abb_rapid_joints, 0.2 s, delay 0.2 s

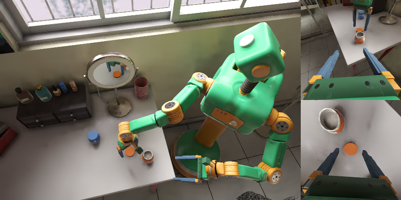R joints 102 0 124 57 62 69 -120, 442 -323 35, 3 2 -100, 95 -30 2, 76. L joints 39 24 -49 111 -126 56 -5, 403 -78 94, 36 -78 -51, -91 -42 1, 80. Torso joints 669. Camera 652 -88 987, -46 -27 -85, -55 84 3
T_ROB_R: MoveAbsJ [101.9,-0.4,124.3,56.7,62.0,69.3,-120.4], vmax, fine, tool0;
T_ROB_R: g_MoveTo 76.3;
T_ROB_L: MoveAbsJ [38.9,24.2,-48.8,111.4,-125.9,56.0,-5.3], vmax, fine, tool0;
T_ROB_L: g_MoveTo 80.0;
Set_torso [669.1];

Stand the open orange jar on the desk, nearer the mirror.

T_ROB_R: MoveAbsJ [112.1,-3.7,124.4,72.4,67.1,68.8,-117.2], vmax, fine, tool0;
T_ROB_R: g_MoveTo 80.0;
